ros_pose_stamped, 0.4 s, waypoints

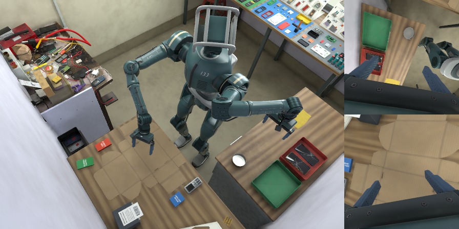R 550 35 123, 39 28 -88, 36 -93 -13, 110. L 56 493 429, 0 0 -100, 0 -100 0, 110. Base. Camera 827 578 1503, -35 -38 -86, -75 66 2
right_pose: {position: {x: 0.5496, y: 0.0347, z: 0.1229}, orientation: {x: -0.955, y: -0.161, z: -0.223, w: 0.107}}
right_gripper: {position: 0.1100}
left_pose: {position: {x: 0.0556, y: 0.4932, z: 0.4292}, orientation: {x: -1.000, y: 0.000, z: 0.000, w: 0.000}}
left_gripper: {position: 0.1100}
base: {forward: 0.0000, left: 0.0000, turn_left: 0.000}

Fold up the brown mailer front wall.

right_pose: {position: {x: 0.5176, y: -0.0047, z: 0.0995}, orientation: {x: -0.994, y: 0.025, z: -0.105, w: -0.003}}
left_pose: {position: {x: 0.0555, y: 0.4932, z: 0.4288}, orientation: {x: -1.000, y: 0.000, z: 0.000, w: 0.000}}
